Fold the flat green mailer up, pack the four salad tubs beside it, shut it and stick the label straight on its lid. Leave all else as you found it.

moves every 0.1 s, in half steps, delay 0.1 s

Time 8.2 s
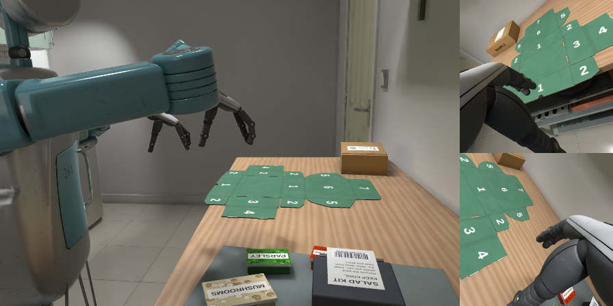C512 R496537466500600500597500523096t515488623i521606624m504606625e484499388 L449553532500600500403500478096t515512623i521394624m504394625e369545551

hold
B500502499
B501507498
B502515495
B502523493
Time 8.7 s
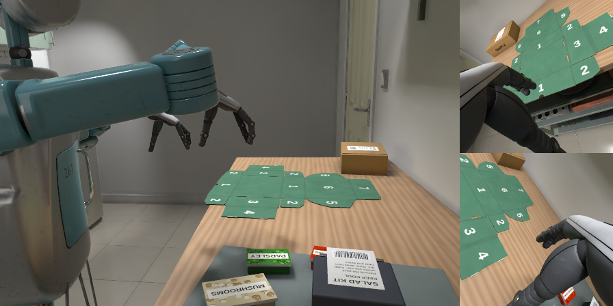C512 R496537467500600500598500522096t515488623i521606624m504606625e483499390 L449553534500600500402500478096t515512623i521394624m504394625e370545554

B503530491
B504536489
B504542486
B505547484
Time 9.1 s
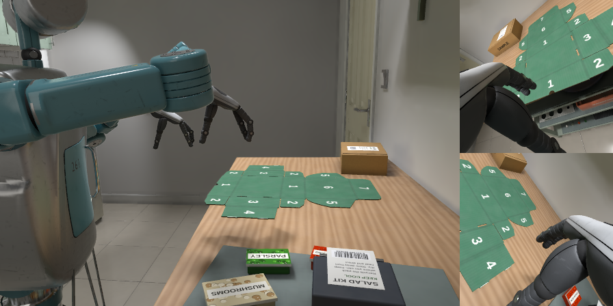C512 R496537477500600500598500519096t515488623i521606624m504606625e481499399 L451553546500600500402500481096t515512623i521394624m504394625e371544565

B506552483
B506557482
B507561481
B507564480
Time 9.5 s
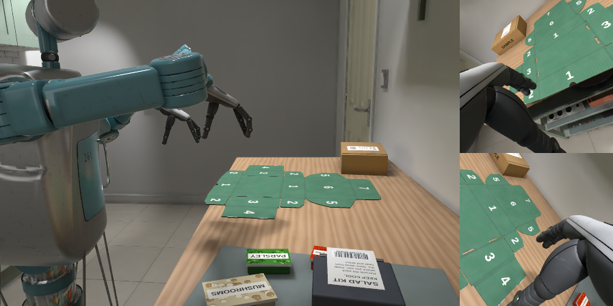C512 R496537495500600500599500514096t515488623i521606624m504606625e477499417 L455553566500600500401500487096t515512623i521394624m504394625e376544589

B507566479
B508568478
B508569478
B508569478
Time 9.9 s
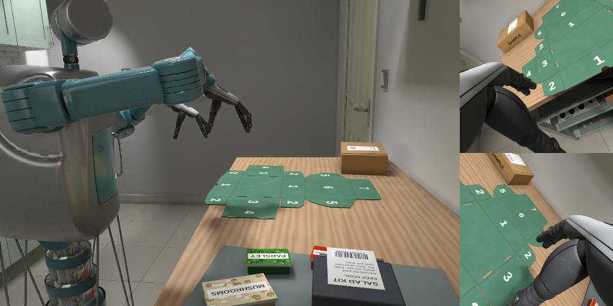C512 R498537518500600500600500507096t515488623i521606624m504606625e474499440 L461553591500600500400500493096t515512623i521394624m504394625e384544619

B508568478
B508566478
B507564479
B507561481
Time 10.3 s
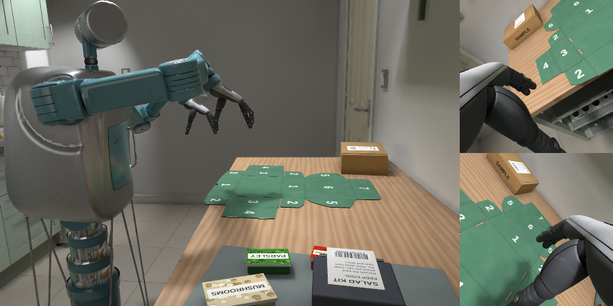C512 R502537543500600500600500499096t515488623i521606624m504606625e471499470 L471553619500600500400500501096t515512623i521394624m504394625e398544656

B506557482
B506553483
B505548484
B505542486
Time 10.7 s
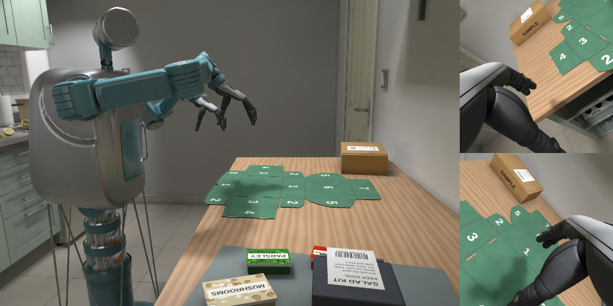C512 R505537559500600500600500494096t515488623i521606624m504606625e471499485 L478553636500600500400500506096t515512623i521394624m504394625e405544674

B504536488
B503530491
B502523493
B501516495
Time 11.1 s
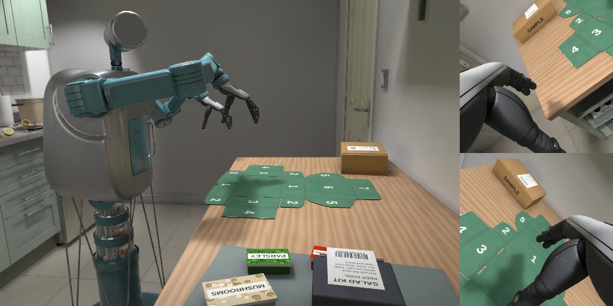C512 R508537570500600500600500491096t515488623i521606624m504606625e471499499 L483553648500600500400500509096t515512623i521394624m504394625e413545689

B501508497
hold
hold
hold
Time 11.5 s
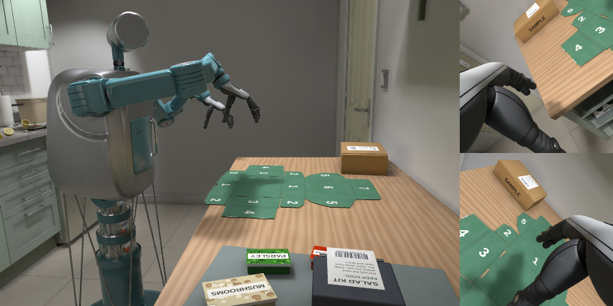C512 R508537571500600500600500490096t515488623i521606624m504606625e472499502 L485553650500600500401500510096t515512623i521394624m504394625e415545693

hold
hold
hold
R506520462498502501500 L527512474503502501500
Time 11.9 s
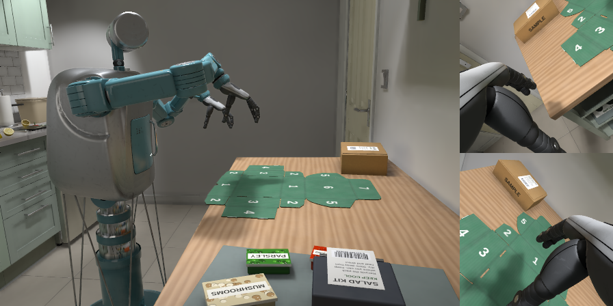C512 R508537572500600500600500490096t515488623i521606624m504606625e472499502 L485553650500600500401500510096t515512623i521394624m504394625e415545693

R512538427497502503500 L555522450
R515542417 L560526446503502501500e567438512
R513536426499502503500 L550524454503502501500e570498483
R511536431497502503500 L549524456501502502500e576538462
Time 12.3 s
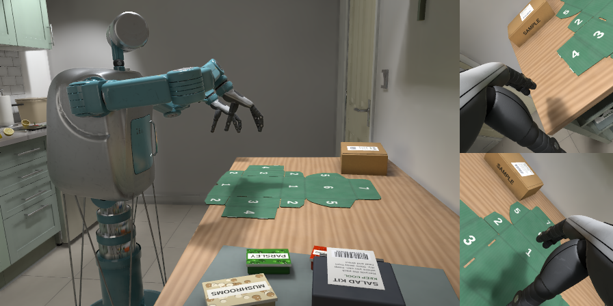C512 R511544557499600499599501489096t515488623i521606624m504606625e471503491 L495558641499600503401498511096t515512623i521394624m504394625e425534696

R512540422497502503500 L558526447503502501500e582550448
R515544413497504503500 L564528439504504501500e582550437
R514546409497504503500 L565526436504504501500
R515546411497502503500 L565528441503504501500
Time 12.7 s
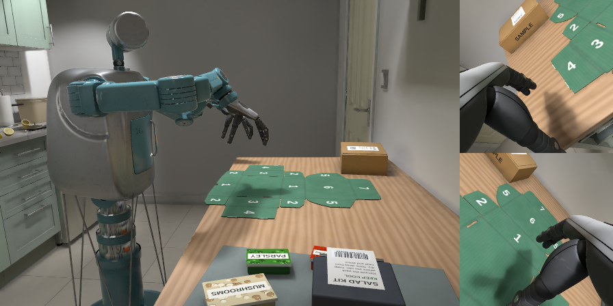C512 R513553540496600496599503487096t515488623i521606624m504606625e467508477 L507563629497600505401496514096t515512623i521394624m504394625e442543686

R515544411497502503500e468516441 L565528443503502501500
R515546411497504503500e465514444 L563528441503502501500
R515546411497504503500e464516449 L563528441504504501500
R515546411497502503500 L565530443504504501500
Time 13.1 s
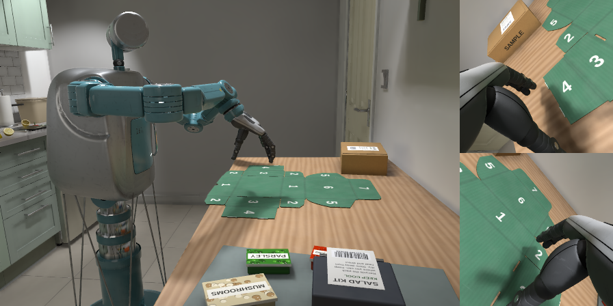C512 R517564518493600494599506484096t515488623i521606624m504606625e458513461 L523570615495600508401494516096t515512623i521394624m504394625e459550667

R515546411497502503500 L565530443503502501500
R515544413497502503500 L562528444503502501500
R514544415497504503500 L556528448503504501500
R513542424 L549530456e525504441
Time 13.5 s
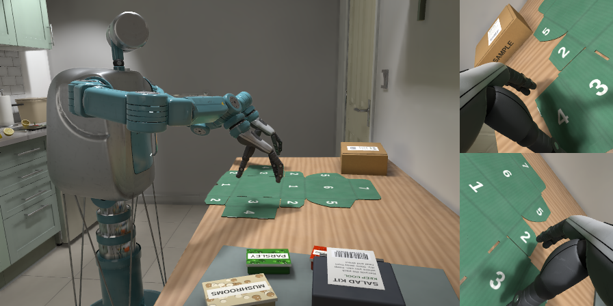C512 R519573501491599492598508483096t515488623i521606624m504606625e452517455 L534576604493599511402492517096t515512623i521394624m504394625e466550656

R510544442499502503500 L538534468502502499500e512510454
R506546460 L525536479
R503544478 L513538489
R501534491 L505534496
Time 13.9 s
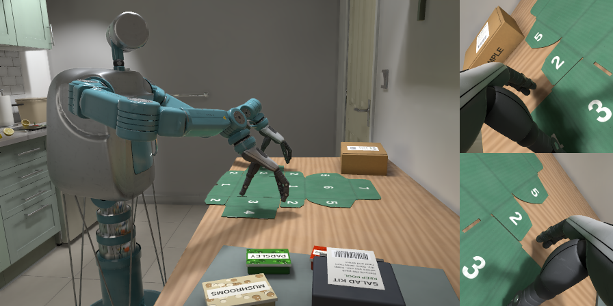C512 R521583490489599492598509482096t515488623i521606624m504606625e447520451 L542583598493599512402491519096t515512623i521394624m504394625e470551645

R501518497e503502503
L500504500
hold
hold
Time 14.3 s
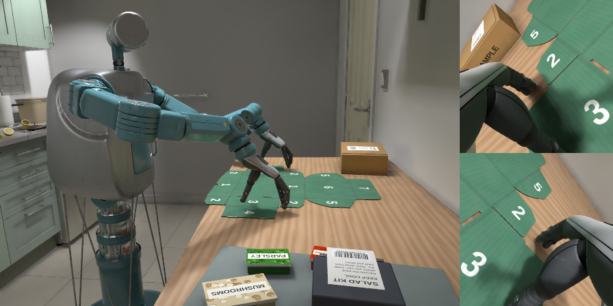C512 R521586489489599492598509482096t515488623i521606624m504606625e447522451 L542586598494599512402491519096t515512623i521394624m504394625e469553644

R499502503 L500504500
R497510503 L497512499
R496516506 L494516496
R496512506 L492510494
R494506508 L491504492
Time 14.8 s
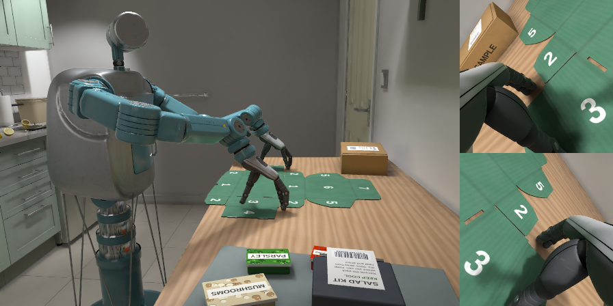C512 R521588490489599492598509481096t515488623i521606624m504606625e447523451 L541588597493599512402491519096t515512623i521394624m504394625e468554644

R492504509 L489502493
R492504509 L487502494
R492504509 L484502497
R489504510 L479504499
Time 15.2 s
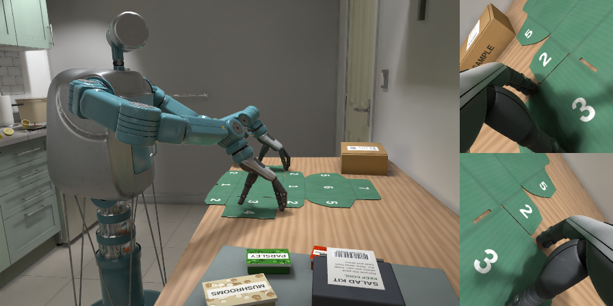C512 R520589492490599492598508481096t515488623i521606624m504607625e447523451 L539589596494599512402492519096t515512623i521394624m504393625e467555644

R478504511 L472504503
R468504513501498502500m501498501 L463504508501498502500
R460504513m501497501 L449504513501496502500
R452504514501496502500 L438504516m500503501
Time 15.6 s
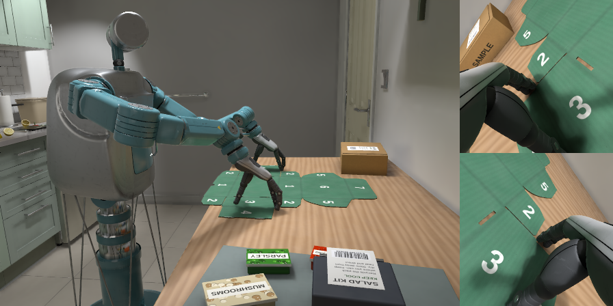C512 R516589494490599491598508482096t515488623i521606624m504608625e446524450 L533589596494599512402492518096t515512623i521393624m504392625e464557647

R444506514m501496501 L434504516499498503500
R440506516501496502500m500496501 L434502516i501501501
R440504516m500495501 L438504516501498504500
R444504514 L444504514501496504500m500503501
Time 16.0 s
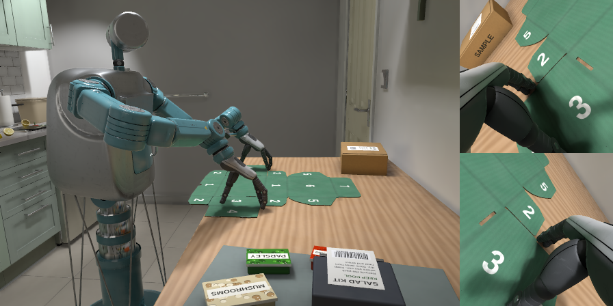C512 R505589497492599491598507484096t515488623i521606624m504608625e442524447 L520589600495599511402493516096t515512623i521394624m504393625e457561655

R456506513499498504500i501499501 L453504511i501501500
R469506508 L467504509i501500500
R482506504501498504500 L484504503m501503500
Ri502499500
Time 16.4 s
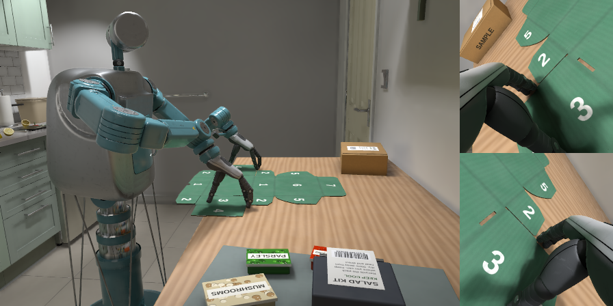C512 R496589499492599490599507485096t515488623i521606624m504606625e439525445 L511589602494599511401493514096t515512623i521397625m504393626e452563659

Li501498499m501503500
hold
Ri502501500 Li501498499
Li501497499
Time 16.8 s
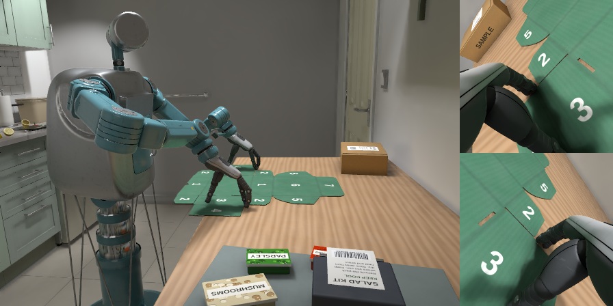C512 R495589499492599491599507485096t515488623i521604625m504606625e438525445 L510589602494599511401492514096t515512623i521396625m505394625e452563659

R496502501i501502499 L498500501501500502500
R496490501e489514504 L498488501i501496499e492496490
R498472501i501501500e477516508 L500470500m500501501e486484482
R500454500500500500500m500501500e473506509 L499452498i500498499m499498500e485472480
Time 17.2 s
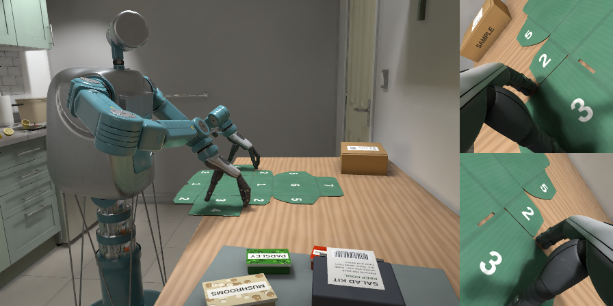C512 R495586500490599491599508485096t515488623i522603625m504604626e436527445 L510585602493599511401492514096t515512623i522393624m505396626e451561657

R500446500i500503499m500502499e477500512 L500446500i499501500e487468479
R500450500i499502499m500503499e480496511 L500450500500500500500e487466481
R501456497e483492512 L500456500e487466485
R500462500m500501500e484492514 L500460500e487468485
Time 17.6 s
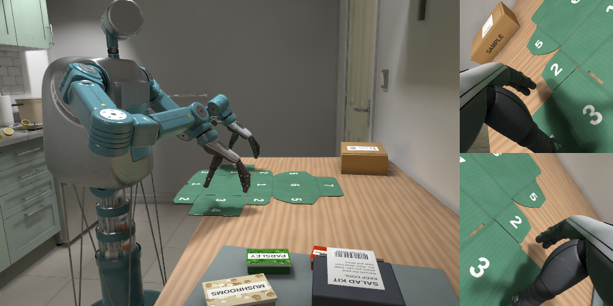C512 R495576499490599491599508485096t515488623i522604625m504606625e432527447 L510576602493599511401492514096t515512623i521394624m504394625e449556654

R500468500e482498516 L502468499e484470484
R502480499e481506519 L502482499e482478485
R500496500e486516515 Le487492487
hold
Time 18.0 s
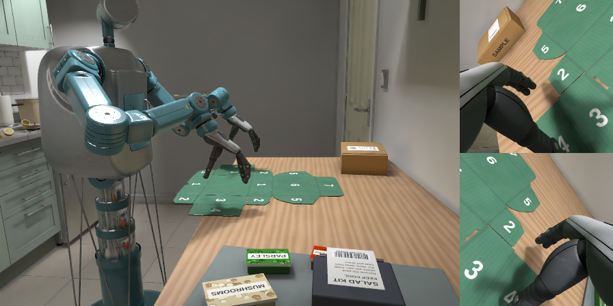C512 R495570499490599491599508485096t515488623i521602625m504606625e429526451 L510570602493599511401492514096t515512623i521394624m504394625e446549651

hold
R502498499500500500500 L500498500500500500500
R500498500
R506504517504500499500t500504501i500499500m500495500 L496508489501506497500t500499500i500503501
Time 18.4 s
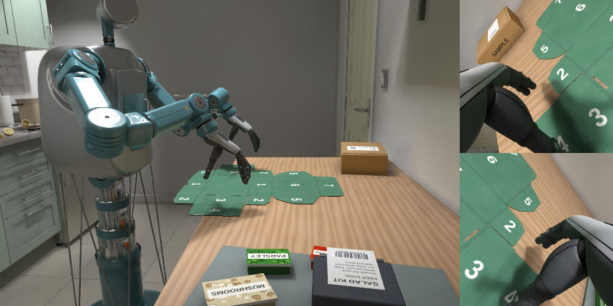C512 R495571499490599491599508485096t515488623i521602625m504606625e428528451 L510570602493599511401491514096t515512623i521394624m504394625e445550650

R517514551513504494500t500509502i500496501m500497500 L489524468504520494500t500493502i500507502m500502500
R524524578522508489500t500501500i500501500m500499500 L482538451506532492500t500497501i500503501
R525526589523508486500t500505501i500503499m500498500 L478540446507534489500t500499500i500500501m500502500
R527526588523508486500t500498500 L477536451507534489500
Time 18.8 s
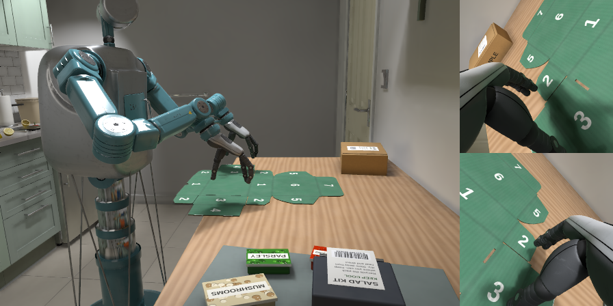C512 R499574512496600502598505483093t515493624i521598627m504604625e430532457 L507576595500599516405495530096t515508624i521399625m504396625e443551650

R527528588525508487500 L476532453507534489500
R527528588525508487500 L476528459505534490500t500501500
R527526588523508486500e509534554 L475524462506536492500
R524526580521506487500 L474522466508536491500
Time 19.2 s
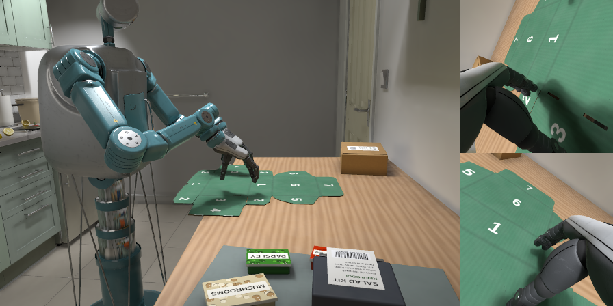C512 R505580532505598520597499477092t515492624i521597627m504601625e433541469 L503582585512597519415500553096t515510624i521399626m504396625e440553649

R519524565520506489500 L470520466507534489500
R513522544514504491500 L462514468505534490500
R507524527507502496500 L453508471506534492500
R504526513 L445498480508534491500
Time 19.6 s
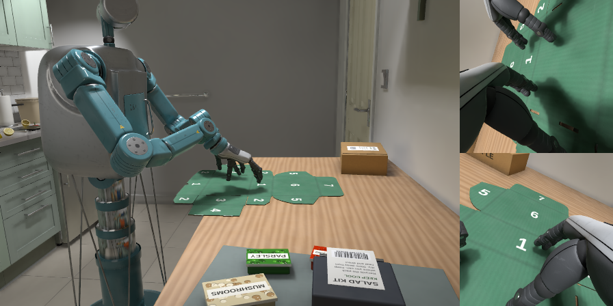C512 R509585544513594531596495473092t515492624i521597627m504601625e433547478 L496586578524595519432502573096t515510624i521399626m504396625e438554651

R501528504 L439486493507534489500
R500524500 L436478504505534490500
L436478511506534492500
R498512501501500502500 L439482512508534491500
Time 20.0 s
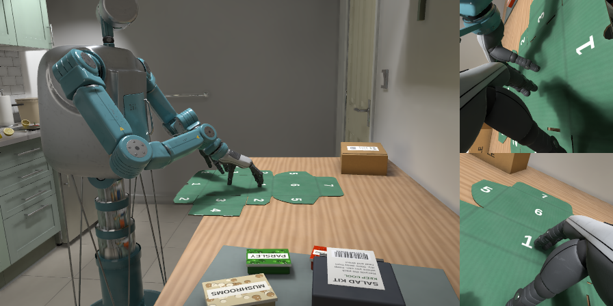C512 R510589546514594531596495473092t515492624i521597627m504601625e433549480 L483582577537592516453503588096t515510624i521399626m504396625e435553658

L440490509508534491500
Rt500501500 L437500508508534491500
Rm499501501 L435510507508534491500
L435520507508534491500
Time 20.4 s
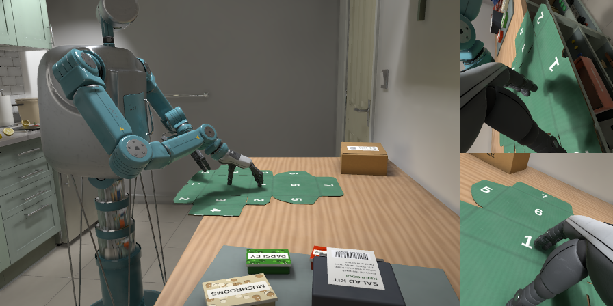C512 R510589546514594532596495473093t515492624i521597627m504601625e432549480 L469581579547588511478500597096t515510624i521399626m504396625e431549667

L438530504508534491500
L442538502506534492500
Rt500502501 L448538502506532492500e484486522
L461540502506526492500e490490516
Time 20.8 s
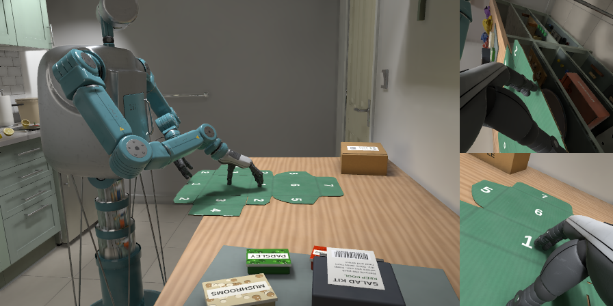C512 R510589546514594532596495473093t515492624i521598627m504601625e432549480 L456587580555584502503496600096t515510624i521399626m504396625e425546673

Rm500501501 L481544500503516495500
L501546497502510499500
L518546496
Rt500503501i500504499m500499501 L528534495
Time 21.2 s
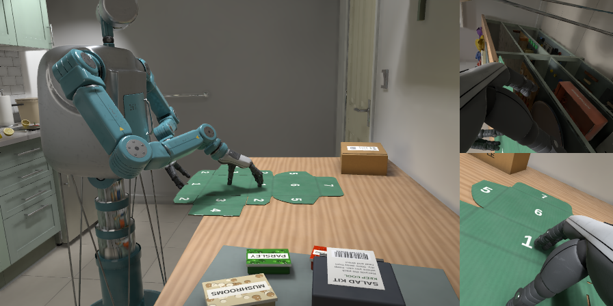C512 R510589546515594531596494473092t515492624i521598627m504601625e432549480 L453597579558582498514493599096t515510624i521399626m504396625e424545675

Rt500508502i500501500m500497500 L532506496
Rt500514503i500497501m500495501 L530480496499498504500
Rt500515503i500494502 L523466499498498513500
Rm500495501 L519458500495496523500
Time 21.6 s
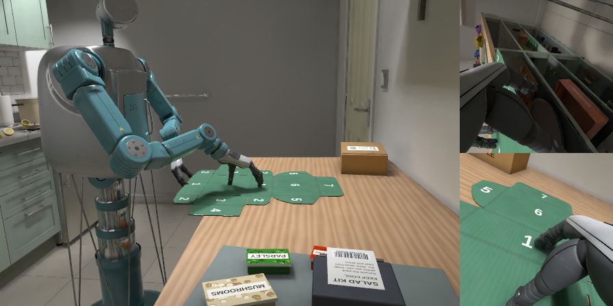C512 R510589546514594531596494473090t515494625i521597627m504601625e432549480 L458597578555583498514494599096t515510624i521399626m505396625e427545673

L523450499493494530500m499501500
Rt499511501 L526450496492490534500m498500500
Rt499508501 L527454493491488537500
Ri500503499 L527460493489486537500m496498499
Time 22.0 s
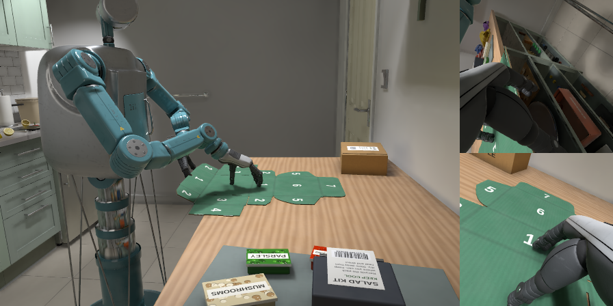C512 R510588546513594532596495473080t516501626i521592628m505599626e433549480 L461588578536593496510500599096t515510624i521399626m507398626e436540674

Rt499505500m499498500 L530466494489482535500
Rt499502500i500505499 L532472494488480533500m496497499
Rt499501500i500507499m499499500 L532476494485478532500m496497499
Rt499499500i500507498m499500500 L532482494485476530500m496498500
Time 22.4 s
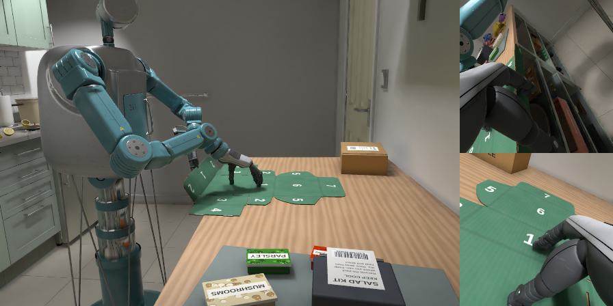C512 R510588546513594532596496473081t517500626i521593628m505599625e433549480 L465581577512599491498510600096t515510624i521399626m505397625e443535674

Rt499498500i500505499 L532488494486472528500
Rt498497499i500505499m499501500 L532492494485470524500
Rt498496499 L531498492484470522500
Ri500504499 L529504492484468520500
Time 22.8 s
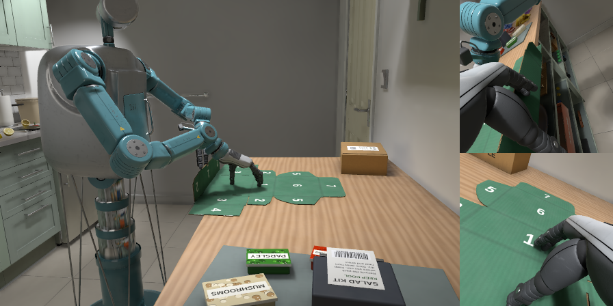C512 R510589546514594532596495473084t517500626i521599626m505599625e433549480 L470579574495598481477518596096t515510624i521399626m504396625e443535674

Rt498495499m499502500 L527510491481468519500
L527516491480468517500
L527520491480468517500
L522520495484472514500m498500500
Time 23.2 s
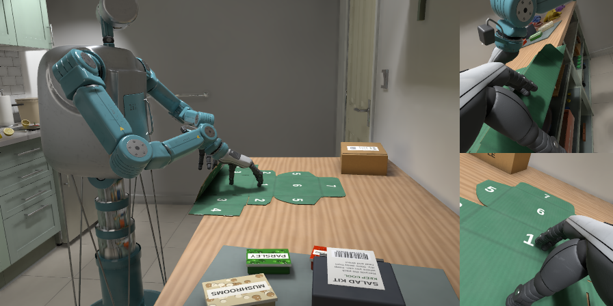C512 R510589546514594532596495473088t517497626i521601626m505599625e433549480 L475581571487593466454525585096t515510624i521399626m504397625e440538673

Rt498498499 L515514499492484507500
Ri500499500m499501500
hold
hold
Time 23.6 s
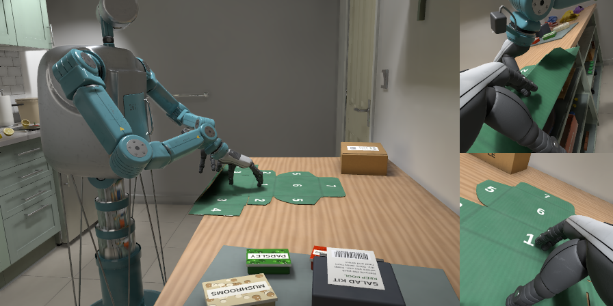C512 R510589546514594532596495473088t517497625i521600626m505599625e433549480 L477583570487590459446528579096t515510624i521399626m504397625e437540673

Rt498498500 L508504504
Rt498497500 L511502507500500500500m497498500
Rm499502500 L514502510500502500500
L511500509
